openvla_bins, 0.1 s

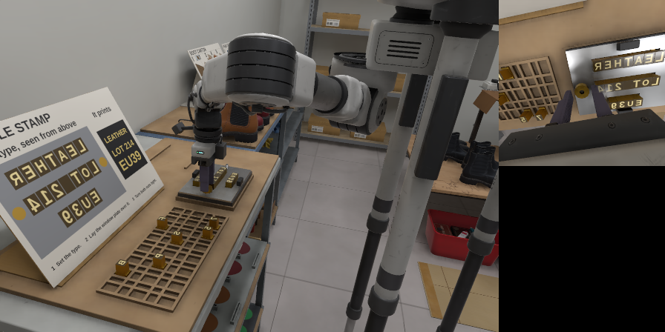R -109 44 931, -6 91 41, 19 -39 90, 35. Base. Camera 502, 6 -91 -42

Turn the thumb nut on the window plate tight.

128 128 128 130 89 110 81 128 128 128
